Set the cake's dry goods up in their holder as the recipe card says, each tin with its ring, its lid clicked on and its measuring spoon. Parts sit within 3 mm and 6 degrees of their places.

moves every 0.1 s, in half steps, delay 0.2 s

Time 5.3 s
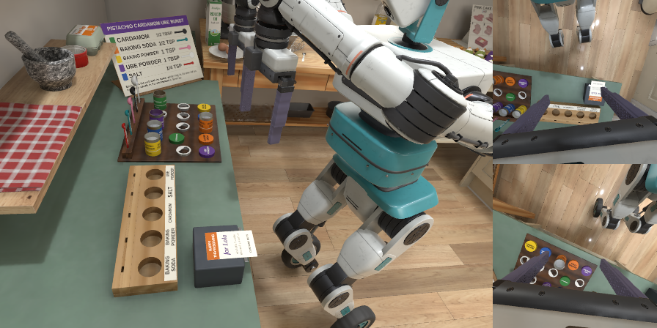C538 R505614508500600500543500410128e559527557 L516590401500600500543500410128e567545351

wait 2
R495500497499498502500
R487502494496496504500
R480502490494492508500e502506505
R474502485492488512500e504504504
R469500482488486514500e505508507
R460500478487484518500e505514512
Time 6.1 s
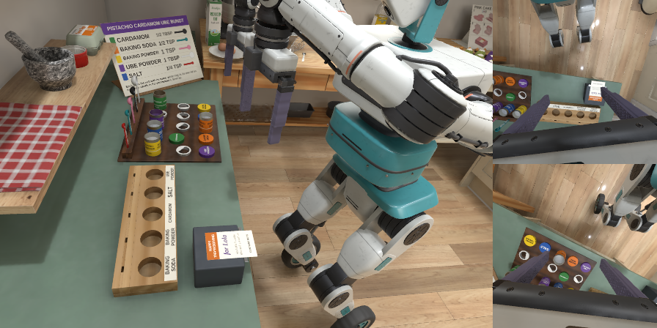C538 R502615507496600496547499412128e559528558 L516590401500600500543500410128e567545351

R454496472486480524500e505516512
R447492467484478528500e507518513
R442488464482474531500e504520513
R437482461484472537500e504522513
R434472458484470541500e504524513
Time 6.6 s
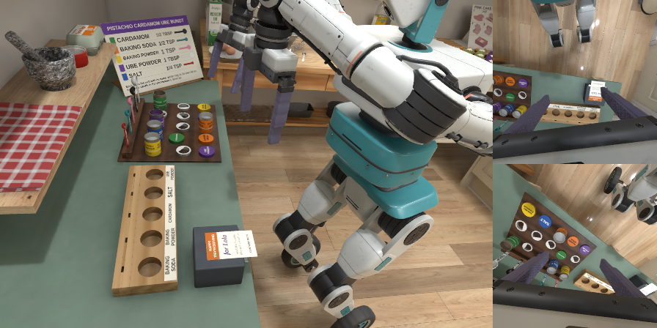C538 R490613499477595480563499422128e560532561 L516590401500600500543500410128e567545351

R431464454484468546500e504528515
R429454453486466551500e502528514
R433444451487466556500e502530514
R438432449487466561500e499532511
R444420447489466566500
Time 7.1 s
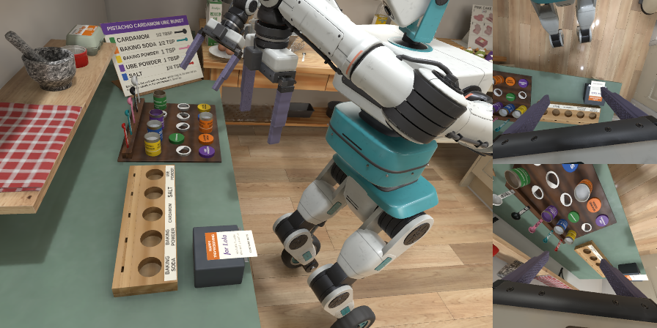C538 R471604487450575456580520444128e560539565 L516590401500600500543500410128e567545351

R450408448491468572500
R460396451493472577500
R468392453493476577500
R480406454490480564500
R490432462491484545500
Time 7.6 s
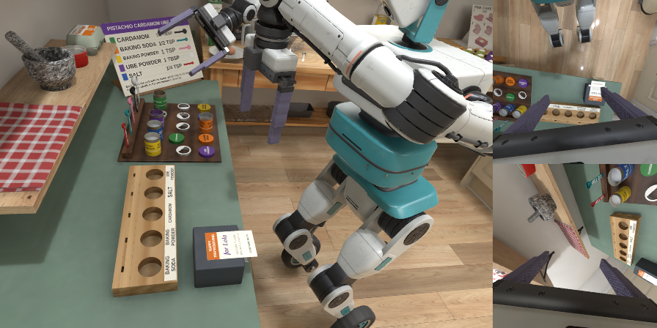C538 R457579473432529433564568464128e559549568 L516590401500600500543500410128e567545351

R495456470493488528500e475528496
R496470471493488519500e475526496
R501476471494486517500e472528493
R506474470497484523500e474530494
R518470464503478535500e472538493
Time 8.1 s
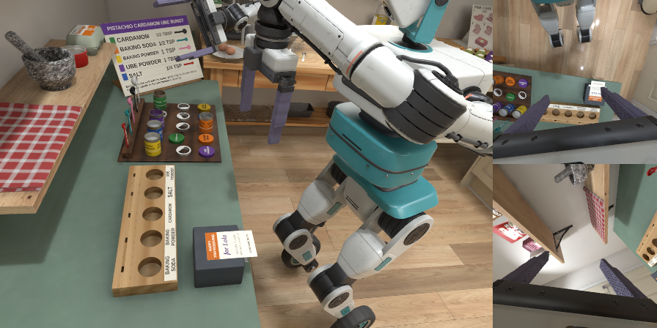C538 R455564462437501422543584466128e552557568 L516590401500600500543500410128e567545351

R531470455505474547500e469544491
R547478445511468559500e464546487
R563490437515464568500e461548480
R576508433519462570500e456540476 Le500502500
R583526432521460569500e455532473
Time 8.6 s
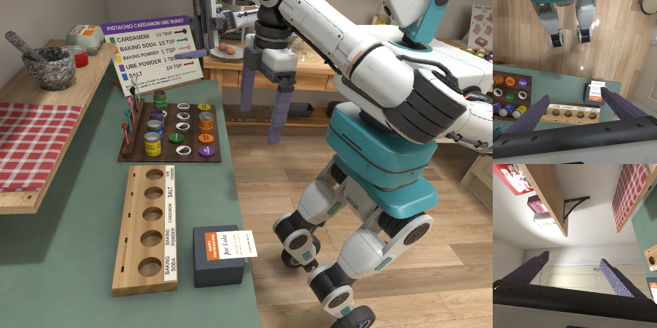C538 R464557450463484409510597479128e544568565 L516590401500600500543500410128e567545351

R588544432524456568500e450524466
R584566439528456565500e448518461
R579580450531456563500e451510460
R570592463537456561500e452498458
R556600477538456559500e454492457
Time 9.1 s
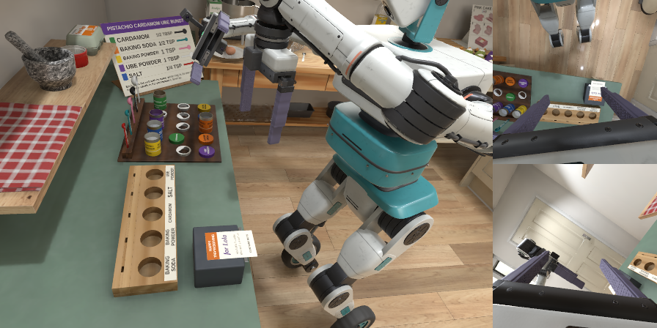C538 R487569432511497401453588492128e531576557 L516590401500600500543500410128e567545351

R541604489538458557500e457488456
R523604503542460555500e461478458
R506600519544464551500e463474457
R491590531544466547500e468474462
R478580540545468545500e474472462
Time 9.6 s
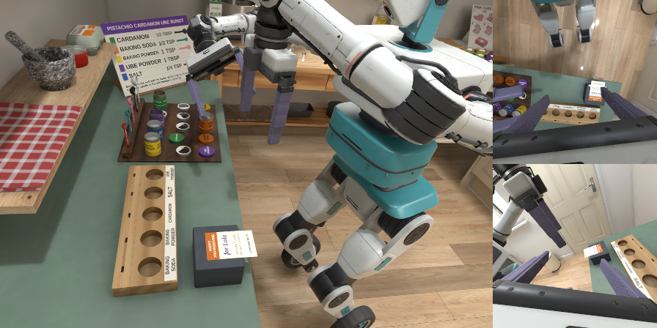C538 R499597429537546419416553491128e519573545 L516590401500600500543500410128e567545351

R466566546544472542500e475468461
R457552550544476538500e479466462
R453540555541480534500e483466467
R448526555539482533500e487468471
R449514553537484530500e489470472
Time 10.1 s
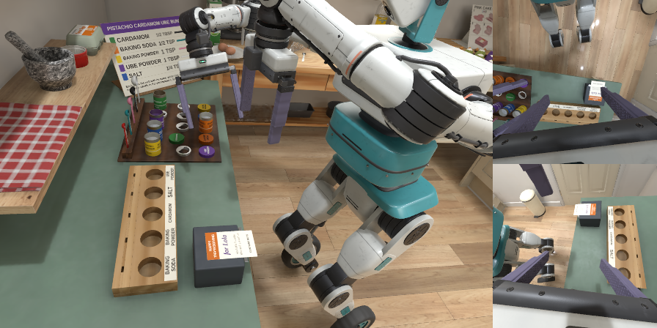C538 R490616441528585456404522481128e512566535 L516590401500600500543500410128e567545351

R451504549532488525500e492472476
R455498545530492521500
R460494540526494520500
R468490533521496515500
R476490526516496513500
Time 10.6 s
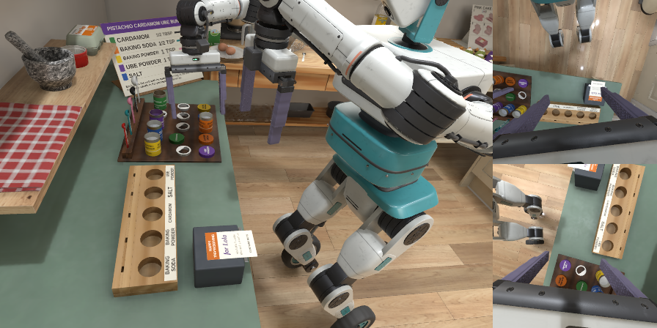C538 R477618455509599488404505473128e510558528 L516590401500600500543500410128e567546351

R482492518512496508500
R490496511507498504500
R496498504504500502500
hold
hold
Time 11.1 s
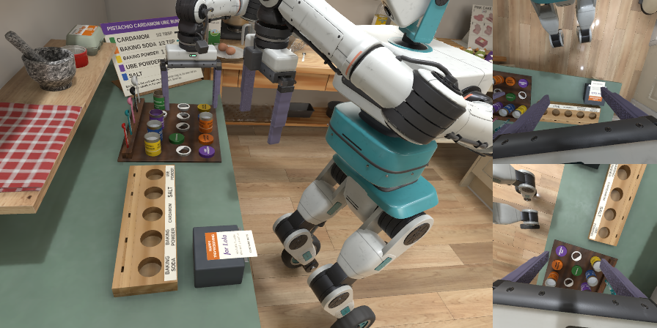C538 R471616461501600500404500471128e509555525 L516590401500600500543500410128e567545351

hold
B506500508
B517500523
R497502496 L497502496 B530501541
R496504494 B539502554
R498502495 L500502496 B543502559
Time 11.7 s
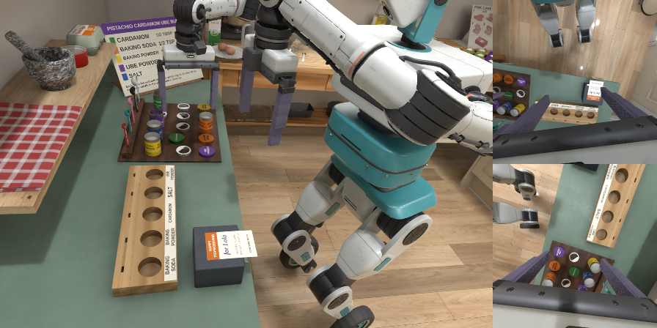C538 R469616455500600500405500468128e504555521 L515589397500600500545500411128e567545348

B542502557
B535502548
B523501533
L501498503 B510500514
R501498507
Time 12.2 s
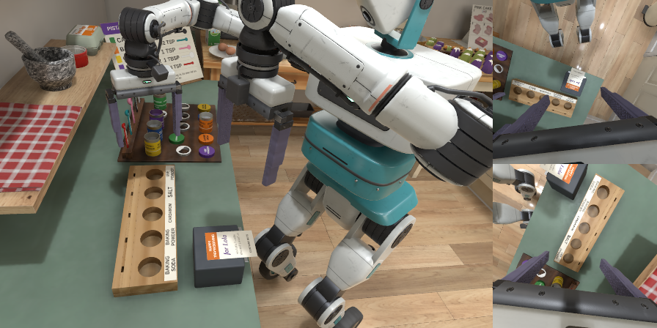C538 R451616412501600500414501449128e472555484 L509590365500600500563500422128e570546328

L500498504
hold
hold
L500500500
hold
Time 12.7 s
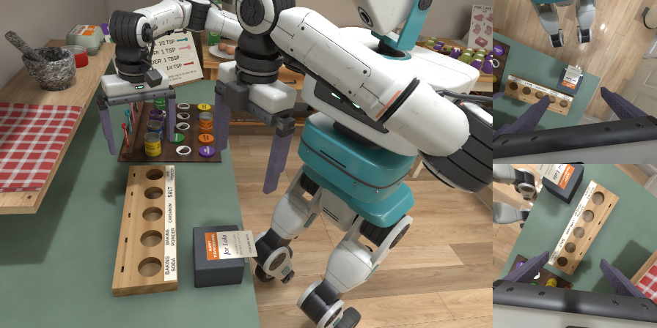C538 R450616408500600500415500447128e469555480 L508590362500600500565500424128e570546326

hold
R497504514500500500460 L513500491e517490488
R496508531500500500460 L530500481e533478479
R491516558500500500460 L551500465e558470464
R487522580 L568500454e575478453
R487526594 L580498448e587480452
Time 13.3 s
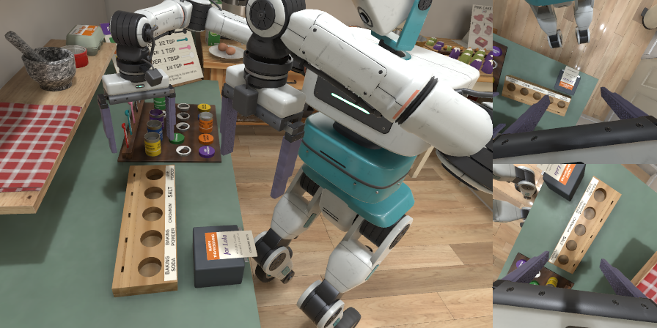C538 R449617412500600500415500447128e470556483 L513590359500600500565500424128e574543324

R486528600500500500460 L583500445e589488455
R485528602500500500476 L583500445e586504458
R483528601503500499500 L583500445e584514462
R483528601 L583498445e585516469
R485528602 L583500445e587520474
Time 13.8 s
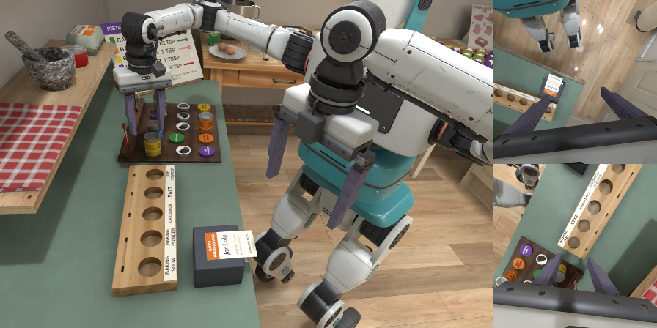C538 R445625439500600499415499447064e476562505 L535590345499600500565501424128e598540311

R485530602 L583500445e586522480
R483530601 L583498445e586524485
R483528601 L583500445e585526491
R485528602 L581500446e584526497
R483528601 L572500451
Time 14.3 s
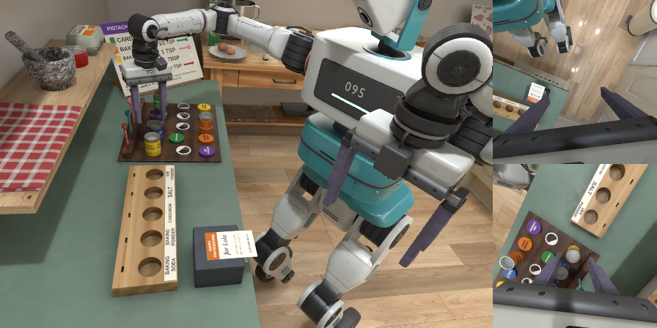C538 R440633467500600500415500447064e488568523 L558590330499600500565501424128e623545304

R483528601 L564500458
R484528599 L544500471
R485528593 L527500482
R486524578
R489520562
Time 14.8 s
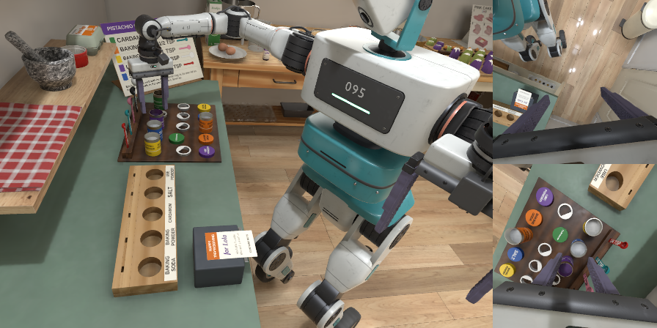C538 R435641495500600500415500447064e499573533 L575590319499600500565501424128e642552305

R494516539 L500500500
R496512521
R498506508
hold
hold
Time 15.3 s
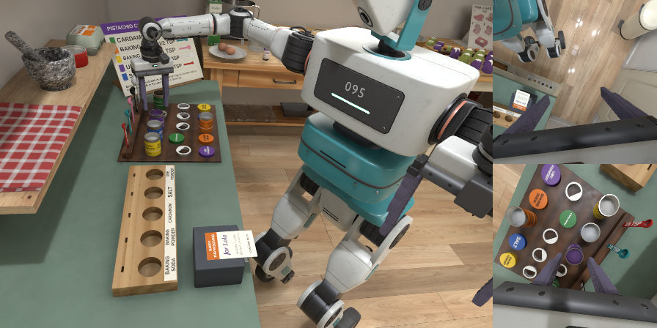C538 R433645507500600500415500447064e503573535 L576590318500600500565500424128e643553305

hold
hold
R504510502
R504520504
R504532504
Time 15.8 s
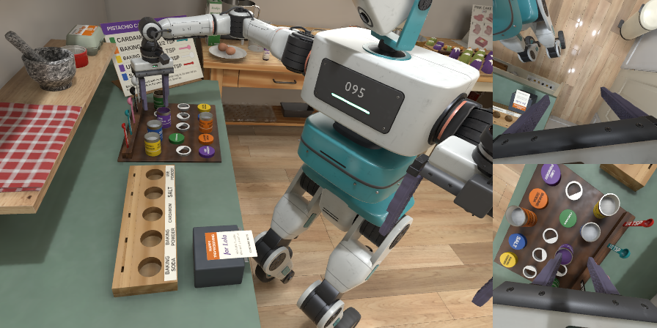C538 R433646507500600500415500447064e503573535 L576590318500600500565500424128e643553305

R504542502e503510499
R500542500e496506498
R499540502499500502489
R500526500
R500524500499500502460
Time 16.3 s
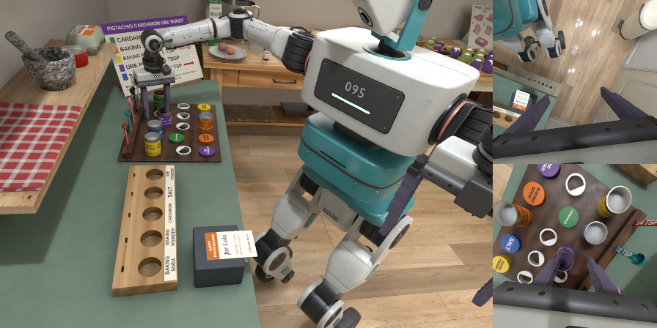C538 R434655508501600500415501447064e503574535 L576590318500600500565500424128e643553305

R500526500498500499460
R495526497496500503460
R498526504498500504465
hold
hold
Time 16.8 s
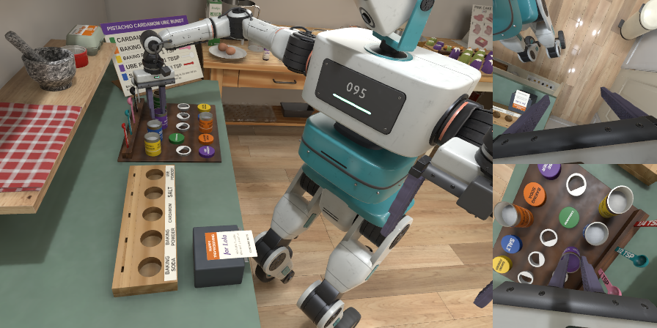C538 R435655508502600501415502447029e501573534 L576590318500600500565500424128e643553305

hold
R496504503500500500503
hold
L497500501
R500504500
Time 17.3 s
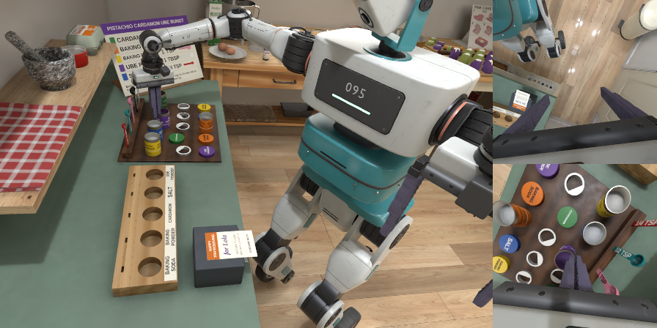C538 R433655508501600501415501447004e501574534 L576590318500600500565500424128e643553305

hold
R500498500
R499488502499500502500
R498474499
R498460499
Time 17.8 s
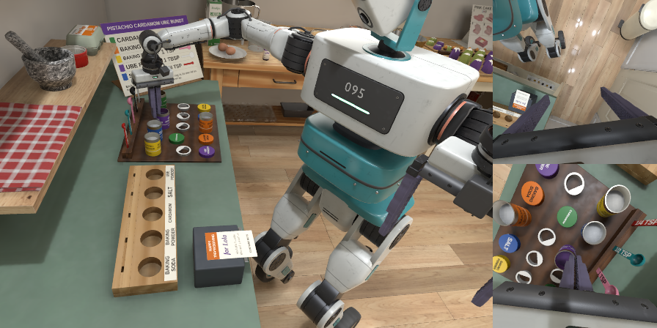C538 R433655508501600501415501447005e501574534 L576590318500600500565500424128e643553305

R500462500500500500540
R500474500500500500540
R500486500500500500540
R500494500500500500540
R500498500500500500540
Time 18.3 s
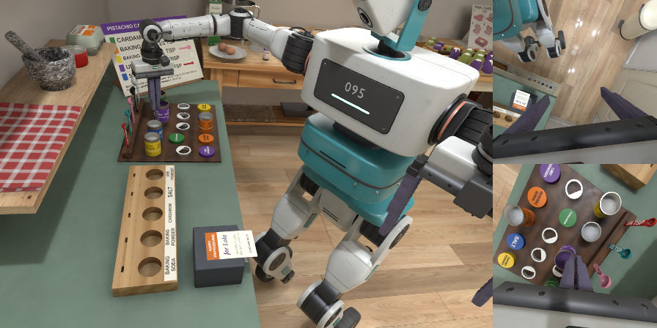C538 R433647508500600500415500447005e503574535 L576590318500600500565500424128e643553305

R500500500500500500540
hold
hold
R507496504
R513490509
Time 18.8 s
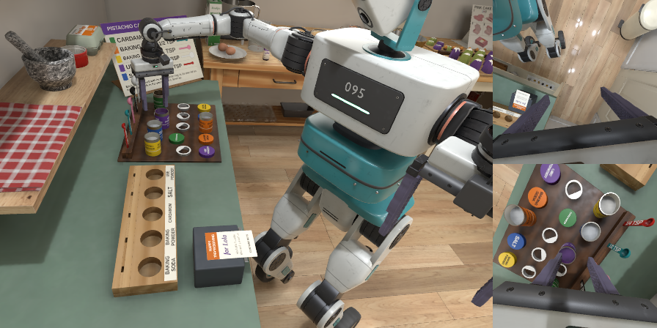C538 R433646508500600500415500447064e503573535 L576590318500600500565500424128e643553305

R520492514500502500500
R521498515500504500500
R515504510
R504508504
R500508500
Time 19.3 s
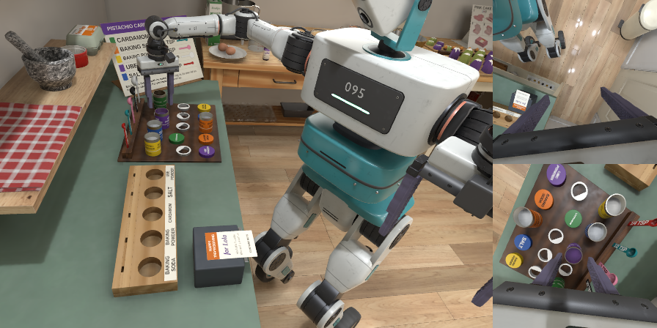C538 R437645511499600500414500448064e507574538 L576590318500600500565500424128e643553305

hold
hold
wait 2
R500510500
R500520500
R502532501
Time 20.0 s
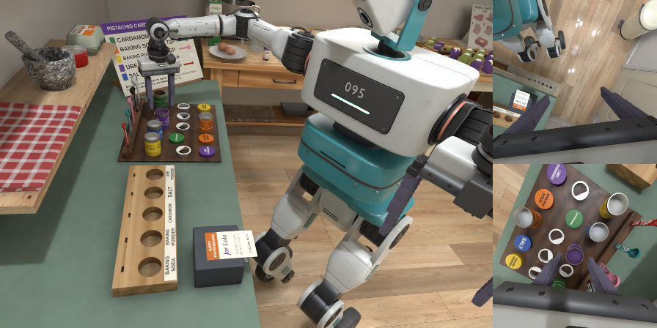C538 R437646511500600500414500448064e508574538 L576590318500600500565500424128e643553305

R500542500e495504497
R500542500e493504496
R500536500500500500489e496506496
R500526500e495500497
R498514499
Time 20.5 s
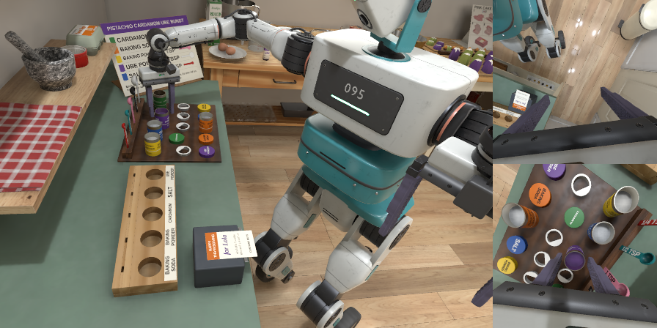C538 R437655511500600500414500448064e507574538 L576590318500600500565500424128e643554305

R502506501
hold
hold
R500500500500500500460
R500500500500500500460
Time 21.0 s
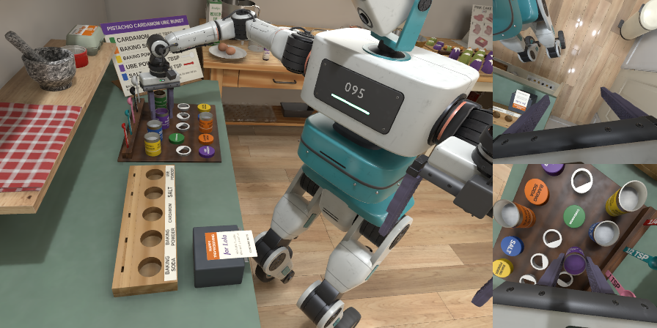C538 R438659511500600500414500448053e506574537 L576590318500600500565500424128e643553305

R500500500500500500490
R500500500500500500490
R500500500500500500490
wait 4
R501486498
R502468496
R509442487
R517422475
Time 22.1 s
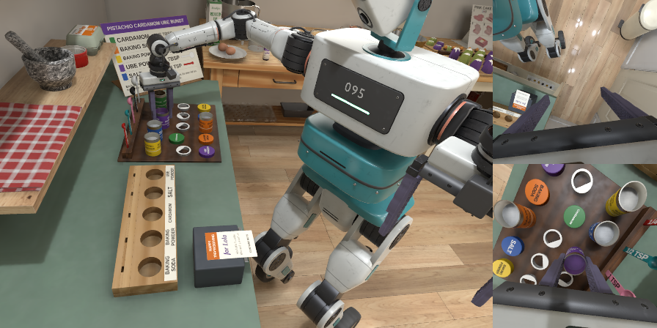C538 R438658511500600500414500448049e506574537 L576590318500600500565500424128e643553305

R520420452
R519430431499498497500e487506491
R517450412
R513468402500498500500
R512484396500496500500
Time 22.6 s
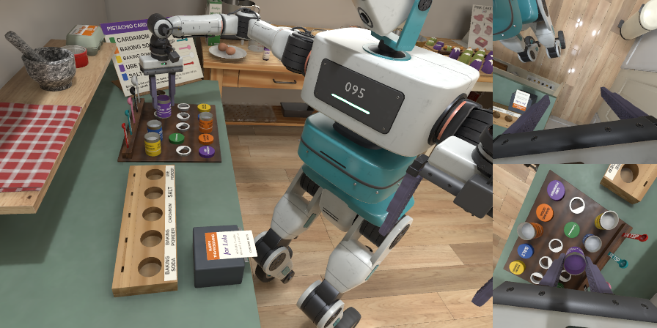C538 R442639501500600500415500448049e507575538 L576590318500600500565500424128e643553305

R509492393
R507500392
R506502394498498499500
R508502394
R508504394497498501500
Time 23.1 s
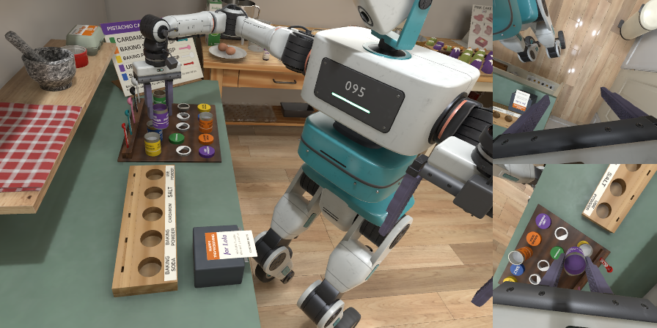C538 R445635472500600501416500446049e494570529 L576590318500600500565500424128e643553305

R507508396
R506514398500498500500
R505526413500498500500
R506534434
R504540464
